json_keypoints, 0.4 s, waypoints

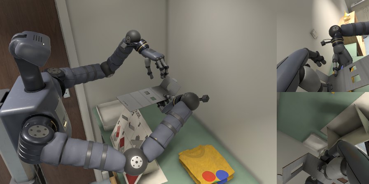R 585 60 374, -22 97 6, -16 2 -99, 0, tips 15 40 123, 21 52 126, 4 50 125, -13 47 121, -27 49 110. L 561 105 472, 12 -32 -94, -65 69 -31, 52, tips 15 -13 125, 24 -79 126, 6 -81 125, -10 -40 66, -21 -39 60. Camera 326 -862 993, 12 85 -52, 98 -18 -6
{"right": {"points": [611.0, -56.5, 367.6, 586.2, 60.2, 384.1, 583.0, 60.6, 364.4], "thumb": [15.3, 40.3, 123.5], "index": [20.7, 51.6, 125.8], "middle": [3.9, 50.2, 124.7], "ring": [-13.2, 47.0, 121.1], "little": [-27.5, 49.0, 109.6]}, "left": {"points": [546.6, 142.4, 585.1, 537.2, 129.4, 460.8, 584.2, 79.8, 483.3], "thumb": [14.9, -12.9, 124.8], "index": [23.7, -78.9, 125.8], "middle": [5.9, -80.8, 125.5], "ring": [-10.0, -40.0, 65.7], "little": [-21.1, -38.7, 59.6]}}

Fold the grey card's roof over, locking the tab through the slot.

{"right": {"points": [608.5, -75.8, 361.5, 603.6, 41.6, 388.0, 596.3, 43.8, 369.6], "thumb": [16.2, 72.3, 106.5], "index": [18.7, 23.6, 109.8], "middle": [4.2, 46.4, 122.9], "ring": [-11.4, 40.9, 117.8], "little": [-27.4, 48.9, 109.6]}, "left": {"points": [512.5, 145.7, 594.9, 509.6, 94.2, 483.4, 543.0, 62.8, 509.5], "thumb": [14.9, -21.4, 124.8], "index": [23.9, -69.7, 125.9], "middle": [5.9, -69.2, 125.5], "ring": [-10.1, -40.2, 65.3], "little": [-21.0, -38.8, 58.7]}}
